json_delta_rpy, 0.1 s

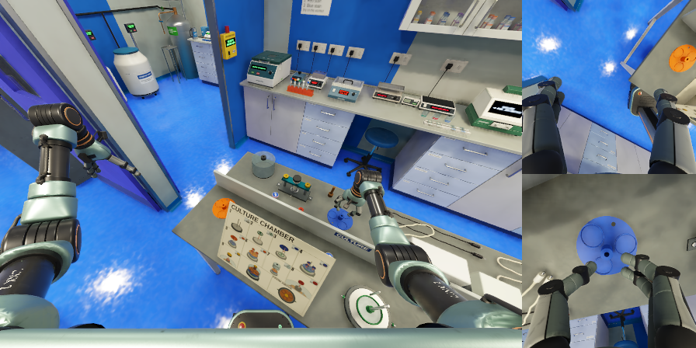R 557 -400 73, 0 1 -100, 70 71 1, 34, tips 0 -26 145, 12 25 146, -12 25 147. L 564 533 335, 9 3 -100, 0 -100 -3, 126, tips 0 75 145, 12 -74 147, -12 -74 147. Base. Head 0 48. Camera 134 1 808, 67 0 -75, 0 -100 0

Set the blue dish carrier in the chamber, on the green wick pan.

{"right": {"position": {"x": -1.5, "y": -0.3, "z": -4.9}}}
